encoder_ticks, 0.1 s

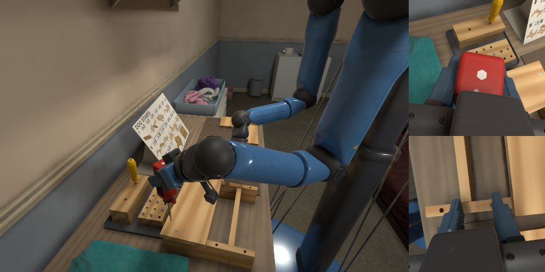R joints -35 -9 99 27 -72 -59, 323 71 123, 0 52 -85, 100 -1 0, 40. L joints 32 -1 115 42 -87 -54, 513 310 308, 66 -38 -65, -50 -87 0, 46. Torso joints 833. Base. Camera 325 693 681, 16 -84 -52, -98 -19 0
1651,1942,3171,2352,1231,1374,40,2412,2039,3361,2530,1063,1438,46,833,0,0,2048

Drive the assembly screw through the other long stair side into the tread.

1653,1942,3180,2352,1221,1376,40,2321,2067,3322,2445,1160,1550,36,833,0,0,2048
